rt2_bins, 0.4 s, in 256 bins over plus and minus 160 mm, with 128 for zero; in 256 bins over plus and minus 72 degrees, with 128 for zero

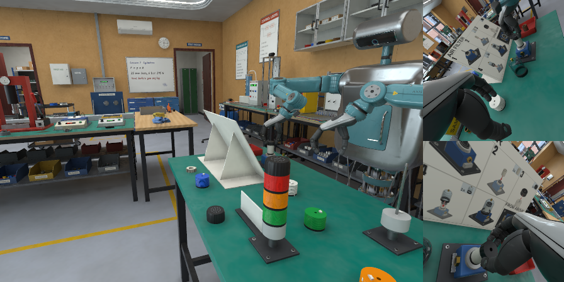R 494 -186 123, 0 1 -100, 80 -60 -1, 29, tips 13 24 124, 24 68 125, 6 68 125. L 463 133 164, 0 0 -100, -71 71 0, 60, tips 15 -9 124, 21 -84 125, 4 -84 125. Base. Camera 1084 731 398, -29 -92 -25, -95 31 -2

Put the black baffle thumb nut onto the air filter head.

0 128 128 128 127 128 37 217 129 128 129 128 128 128 128 128 128 128 128 128 128 128 128 94 128 128 128 128 128 128 128 128 128 128 128 128
